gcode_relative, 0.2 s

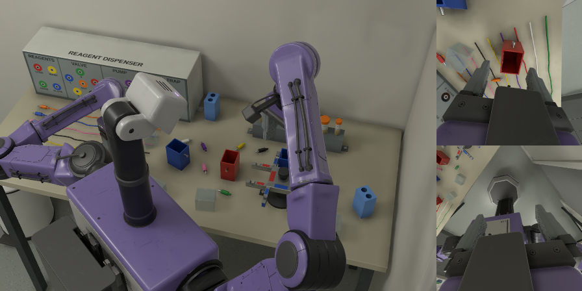R 333 -131 560, 0 0 -100, 0 -100 0, 94. L 255 491 123, 0 0 -100, -99 -10 0, 70. Base. Camera -264 -684 1414, 42 55 -72, 78 -63 -2

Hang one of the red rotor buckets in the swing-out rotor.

T2 G91 G1 X-1.2 Y1.0 Z0.4 A0.0 B0.0 C0.6 S70.4
